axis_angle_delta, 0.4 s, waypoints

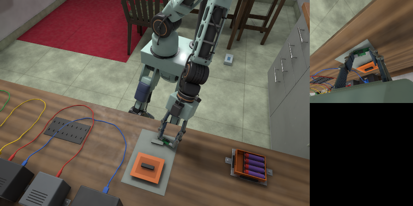R 435 225 880, 45 -8 -89, 16 99 -1, 57. Base. Camera 807 365 1582, -55 -30 -78, -48 88 1

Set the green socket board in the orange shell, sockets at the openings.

position: -0.4 3.0 3.9; rotation: 0.10 0.34 -0.93 12.4; gripper: 4.8
base: 0.0 0.0 0.0
